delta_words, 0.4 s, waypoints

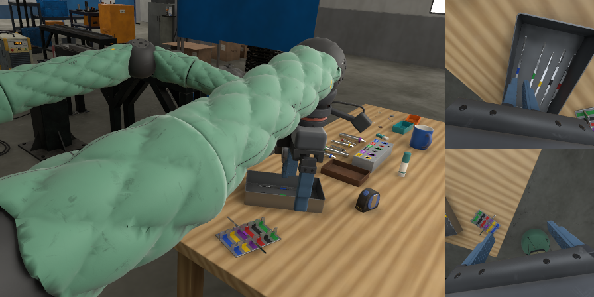R 149 306 542, 0 100 0, -5 0 -100, 110. L 237 527 1017, 1 99 15, -11 16 -98, 12. Camera 601, 3 41 91, 100 -6 0

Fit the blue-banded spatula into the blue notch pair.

R right 0 tipaway 0 L right 5 down 4 away 8 tipaway 0
